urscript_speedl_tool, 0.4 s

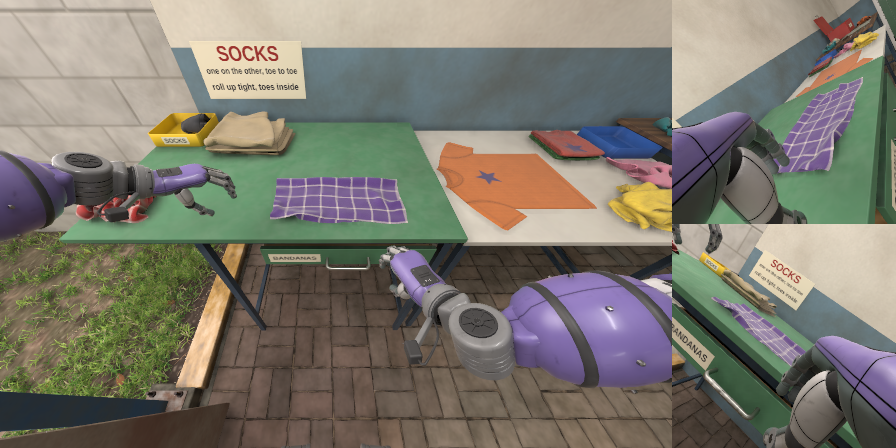R 120 447 247, -13 90 41, -27 -43 86, 38, tips 15 21 124, 21 73 125, 4 74 125, -13 72 122. L -284 373 407, 29 93 24, -72 37 -59, 52, tips 15 -14 125, 21 -80 125, 4 -80 126, -13 -81 121. Base. Head 0 48. Camera 1285, 0 74 67, 100 0 0

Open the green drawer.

speedl(in_tool([0.109, 0.080, 0.145, -0.07, -0.20, 0.39]), a=5) # right
rq_move(171) # right
set_thumb([0.000, -0.003, 0.002]) # right
set_index([0.000, -0.004, 0.002]) # right
set_middle([0.000, -0.006, 0.002]) # right
set_ring([0.000, -0.004, 0.000]) # right
speedl(in_tool([0.000, 0.000, 0.000, 0.00, 0.00, 0.00]), a=5) # left
rq_move(117) # left
set_thumb([0.000, 0.000, 0.000]) # left
set_index([0.000, 0.000, 0.000]) # left
set_middle([0.000, 0.000, 0.000]) # left
set_ring([0.000, 0.000, 0.000]) # left
set_base([0.000, 0.000, 0.000])
set_head([0.00, 0.00])
